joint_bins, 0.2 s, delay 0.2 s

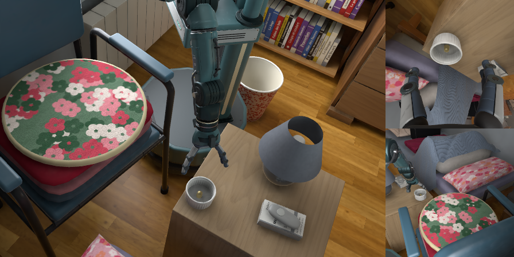R joints -19 -74 68 76 -10 12 -81, 175 534 617, 1 41 -91, -100 -6 -4, 106, tips 0 -63 122, 10 62 123, -10 62 123. Torso joints 513. Camera 474 1007 1468, -28 -56 -78, -95 28 14

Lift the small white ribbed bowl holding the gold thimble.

130 126 129 128 124 125 133 255 128 128 128 128 128 128 128 128 128 128
